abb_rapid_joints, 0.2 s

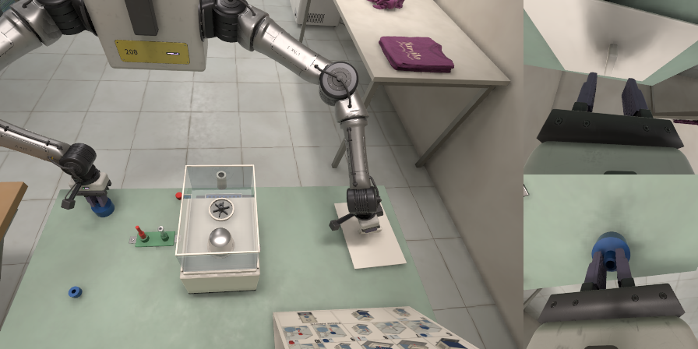R joints 76 43 -120 116 47 -61 -90, 414 -199 56, 21 0 -98, 0 -100 0, 19. L joints 79 57 -118 54 76 -60 105, 527 676 96, -4 47 -88, -100 -6 1, 42. Torso joints 321. Base. Camera 894 244 877, -58 10 -81, 6 99 8
T_ROB_R: MoveAbsJ [76.3,43.4,-119.6,116.4,47.0,-60.7,-90.3], vmax, fine, tool0;
T_ROB_R: g_MoveTo 18.7;
T_ROB_L: MoveAbsJ [78.8,56.6,-118.4,53.9,75.7,-59.6,104.8], vmax, fine, tool0;
T_ROB_L: g_MoveTo 41.9;
Set_torso [321.0];
Set_base [0.0,0.0,0.0];

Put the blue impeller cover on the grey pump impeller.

T_ROB_R: MoveAbsJ [79.0,44.3,-118.7,119.2,49.5,-62.7,-90.7], vmax, fine, tool0;
T_ROB_R: g_MoveTo 0.0;
T_ROB_L: MoveAbsJ [78.8,56.5,-118.4,53.9,75.8,-59.6,104.8], vmax, fine, tool0;
